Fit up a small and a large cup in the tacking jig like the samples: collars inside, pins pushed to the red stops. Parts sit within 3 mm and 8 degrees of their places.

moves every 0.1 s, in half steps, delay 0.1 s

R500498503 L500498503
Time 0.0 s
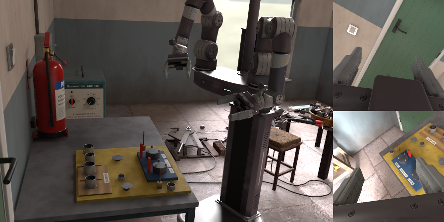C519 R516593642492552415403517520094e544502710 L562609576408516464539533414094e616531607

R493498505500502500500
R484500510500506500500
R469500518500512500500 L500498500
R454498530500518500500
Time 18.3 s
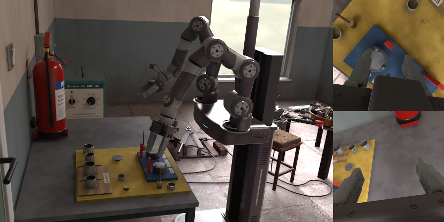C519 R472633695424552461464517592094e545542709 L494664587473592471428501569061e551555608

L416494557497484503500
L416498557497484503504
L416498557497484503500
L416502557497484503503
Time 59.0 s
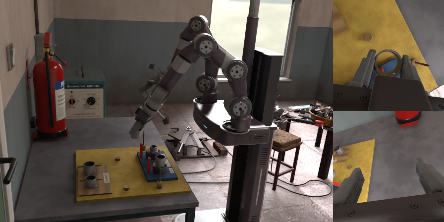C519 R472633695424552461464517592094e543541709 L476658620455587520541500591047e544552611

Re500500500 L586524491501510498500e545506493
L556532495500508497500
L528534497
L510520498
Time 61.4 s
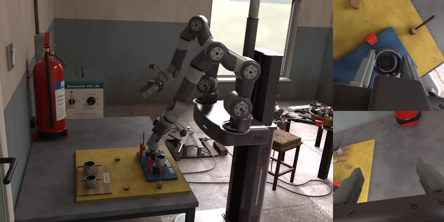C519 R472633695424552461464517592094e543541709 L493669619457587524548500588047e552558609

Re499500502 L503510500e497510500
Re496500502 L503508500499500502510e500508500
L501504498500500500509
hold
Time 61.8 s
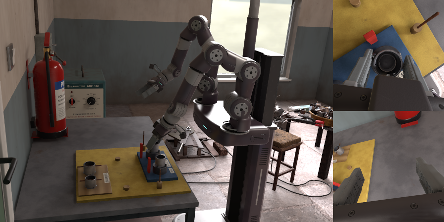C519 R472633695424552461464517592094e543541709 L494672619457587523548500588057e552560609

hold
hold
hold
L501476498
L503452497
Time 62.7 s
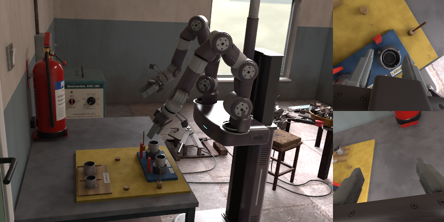C519 R472633695424552461464517592094e543541709 L494655615457587523548500588053e556548608

L518452413495502491500
L522480396493502489495
L522494389493502489500
L524500387492502488495
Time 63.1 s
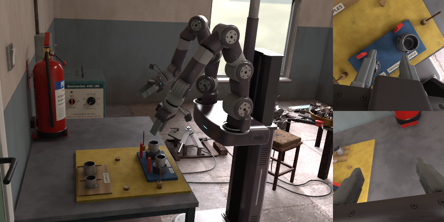C519 R472633695424552461464517592094e543541709 L498646596463591521550500587044e561541603

L522502389492502488500
L522504389492502488496
L524512390493502489500
L523526394493500489500
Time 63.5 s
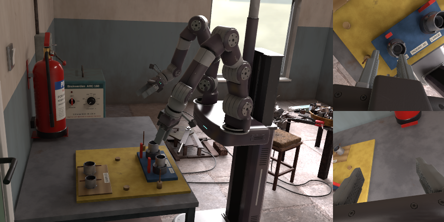C519 R472633695424552461464517592094e543541709 L503647570472594518551499586035e558543591

L518552416495500491500
L510572441495500493500
L503566468495500496500
L502548488
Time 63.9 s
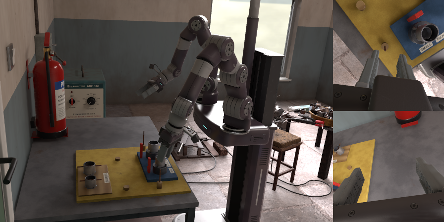C519 R472633695424552461464517592094e543541709 L506658557477596516552498586035e553549582

L501524498
L502508501
hold
hold
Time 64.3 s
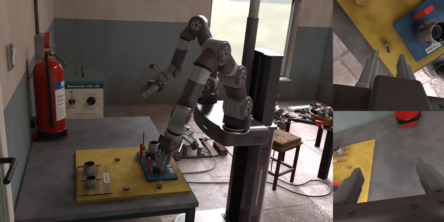C519 R472633695424552461464517592094e543541709 L506663556477596515552499586035e550553578

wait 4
L499508504
L496518505498502499500e484506492
Re507502498 L496524505e486504491
L496524505e483512489
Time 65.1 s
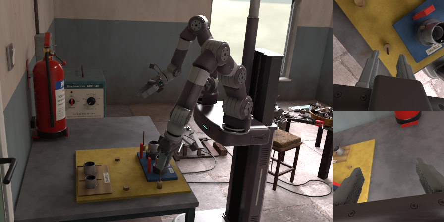C519 R472633695424552461464517592094e543541710 L505665557477596515552499585035e548554578

L496524505
L495520503
L497512503
hold
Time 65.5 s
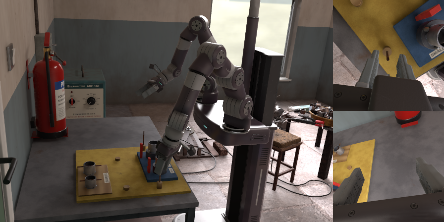C519 R472633695424552461464517592094e544541709 L504671558478596515552499585035e545557576

hold
L502498501500500500465
hold
hold
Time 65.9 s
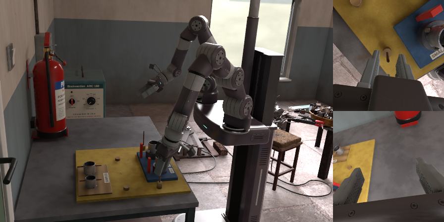C519 R472633695424552461464517592094e544541709 L504671558478596515552499585004e544557576

hold
L502496501
L502488501
L502478501
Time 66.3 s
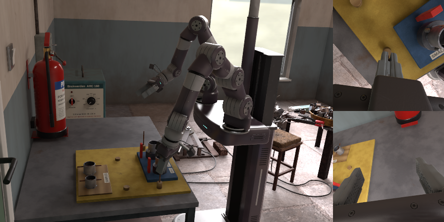C519 R472633695424552461464517592094e544541709 L504671558478596515552499585004e544557576

L503464500
L503454500
L502454501
L502460501
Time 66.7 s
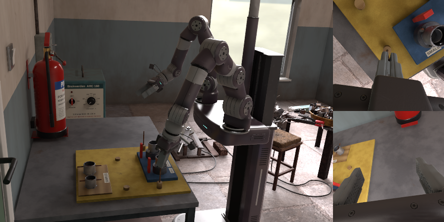C519 R472633695424552461464517592094e544541709 L504663557478596514552499585004e547553578

L502476501
hold
hold
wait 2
B496500500
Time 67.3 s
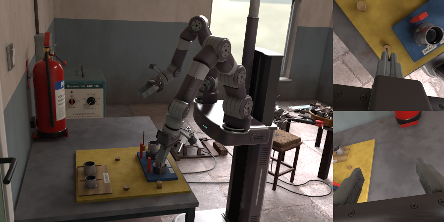C519 R472633695424552461464517592094e544541709 L504659558478596515552499585004e550550580

B486500500
B471500500
B457500500
B447500500
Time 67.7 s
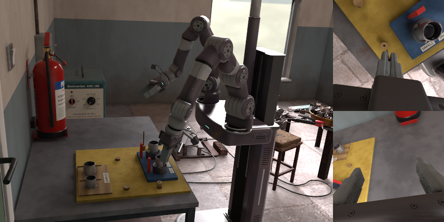C519 R479634697424552461464517592094e555541712 L511660559478597515552499585004e561550583

B442500500
B442500500
B446500500
B454500500
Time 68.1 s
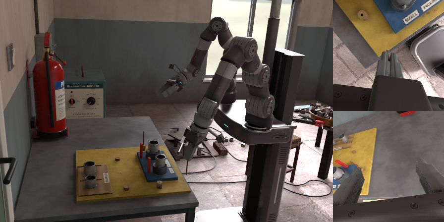C519 R501633702424552461464517592094e573541716 L533659565478596515552499585004e578550588

B465500500
L497500500500500500500 B480500500
hold
hold
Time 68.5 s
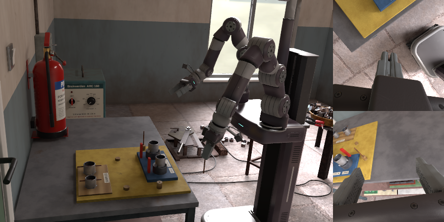C519 R517632706424551461464517592094e587541720 L549658569477596514552500585004e594550591

hold
hold
hold
hold
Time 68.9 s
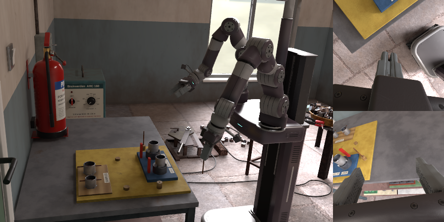C519 R515633706424552461464517592094e587541720 L547659568478596515552499585004e593550591

hold
hold
L502500501493502499500
L500502503484504500500
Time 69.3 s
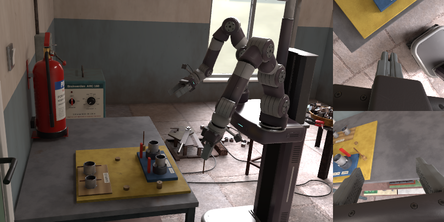C519 R516633706424552461464517592094e587541720 L547659568478596514552500585004e593550592

L500504503477508499500
L499506504472510500500
L498506506467514502500
L496506507468516504500
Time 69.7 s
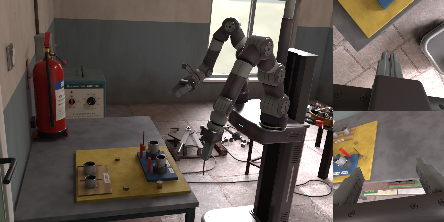C519 R516633706424552461464517592094e587541720 L547661569479598498558514580004e593548597

L494506511470518508500
L493508512473522514500
L491508514476524516500
L491508514477524518500
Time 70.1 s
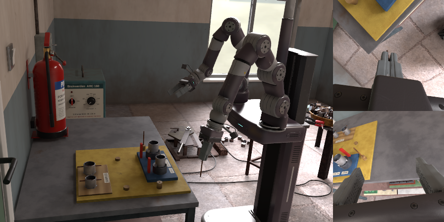C519 R516633706424552461464517592094e587541720 L545663571470593481567535565004e592548601

L490508515480524517500
L489506517482526519500
L489506517483526520500
L490506518485526521500
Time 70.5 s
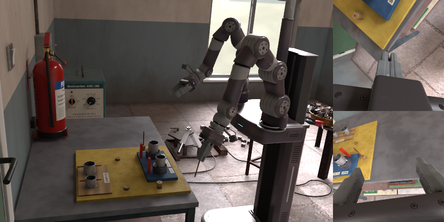C519 R516633706424552461464517592094e587541720 L543664574456586475572550548004e591550602

L490506518483526520500
L492508516483526520500
L492506516482526522500
L492506516482526522500
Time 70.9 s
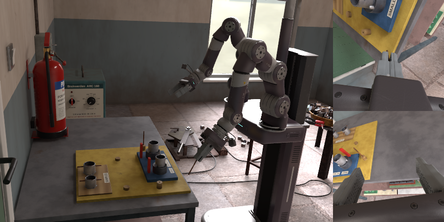C519 R516633706424552461464517592094e587541720 L540666578437574476570567525004e587556598

L492506516481526520500
L492506519481526520500
L492504519481524520500
L493504518479522522500
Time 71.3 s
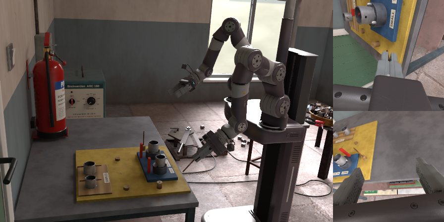C519 R516633706424552461464517592094e587541720 L538668582423560480561579502004e583564593

L492504516478522521500
L493504518478522521500
L493504518478522521500
L493504518478522521500
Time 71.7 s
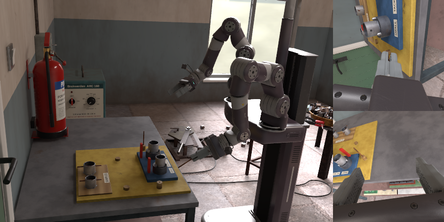C519 R516633706424552461464517592094e587541720 L536669585413547484550585482004e580573590

L495504519478520521500
L495504519476520522500
L495504519476520522500
L495504519478518521500
